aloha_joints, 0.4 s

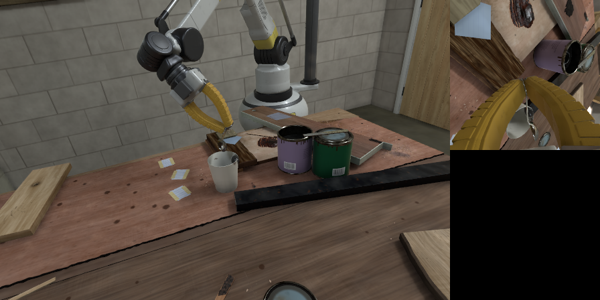R joints 39 39 122 39 100 -23, 584 -239 113, 24 59 -77, 12 77 63, 0. Torso joints 7. Camera 1203 -249 380, -88 -1 -47, 6 99 -12
[0.675, 0.682, 2.131, 0.677, 1.753, -0.404, 0.00, 0.007]

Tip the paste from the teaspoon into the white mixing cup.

[0.581, 0.554, 2.085, 0.400, 1.582, -0.448, 0.00, 0.007]
